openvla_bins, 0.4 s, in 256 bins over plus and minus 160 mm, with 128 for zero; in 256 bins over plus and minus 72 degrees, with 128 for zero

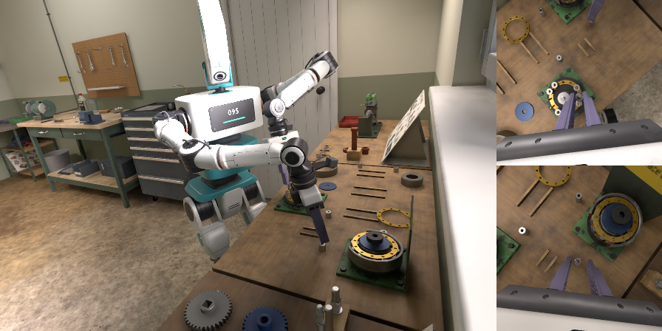R 207 191 823, 35 87 35, 2 37 -93, 38. L 147 52 1050, 23 96 15, -87 27 -42, 19. Base. Camera 1363, -12 -92 -36

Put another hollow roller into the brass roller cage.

130 148 138 128 128 127 75 131 147 136 128 128 128 0 128 128 128
